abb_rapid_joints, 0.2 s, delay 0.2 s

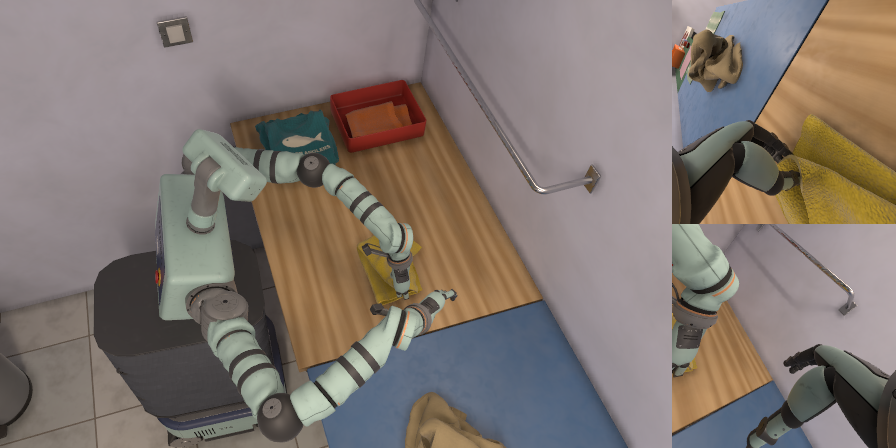R joints 95 100 -61 102 123 -52 11, 602 -324 1032, 28 15 -95, 83 47 32, 81, tips 12 -11 103, 18 89 104, 3 89 106. L joints 118 9 -87 48 127 -77 -9, 585 -143 839, 15 36 -92, -4 93 36, 16, tips 13 -25 105, 17 -54 106, 4 -54 105. Torso joints 119. Base. Camera 249 -884 2265, 12 56 -82, 98 -22 0
T_ROB_R: MoveAbsJ [95.4,100.1,-61.2,101.8,123.0,-52.2,11.3], vmax, fine, tool0;
T_ROB_R: g_MoveTo 80.6;
T_ROB_R: Set_thumb [12.5,-10.6,103.2];
T_ROB_R: Set_index [18.2,88.9,104.3];
T_ROB_R: Set_middle [3.0,89.1,105.7];
T_ROB_L: MoveAbsJ [117.9,9.5,-87.3,48.4,127.3,-77.3,-8.5], vmax, fine, tool0;
T_ROB_L: g_MoveTo 16.3;
T_ROB_L: Set_thumb [12.7,-25.1,104.8];
T_ROB_L: Set_index [17.5,-53.8,105.5];
T_ROB_L: Set_middle [3.6,-54.2,105.3];
Set_torso [119.0];
Set_base [0.0,0.0,0.0];

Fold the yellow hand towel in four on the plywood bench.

T_ROB_R: MoveAbsJ [95.4,100.1,-61.2,101.8,123.0,-52.1,11.3], vmax, fine, tool0;
T_ROB_R: Set_thumb [12.6,-10.6,103.5];
T_ROB_R: Set_index [18.1,88.9,104.6];
T_ROB_R: Set_middle [3.1,89.2,105.7];
T_ROB_L: MoveAbsJ [117.5,11.6,-87.7,51.9,126.1,-70.4,-9.8], vmax, fine, tool0;
T_ROB_L: g_MoveTo 25.8;
T_ROB_L: Set_thumb [12.6,-21.1,104.5];
T_ROB_L: Set_index [17.5,-57.8,105.4];
T_ROB_L: Set_middle [3.5,-57.9,105.1];
Set_base [0.0,-0.2,0.0];
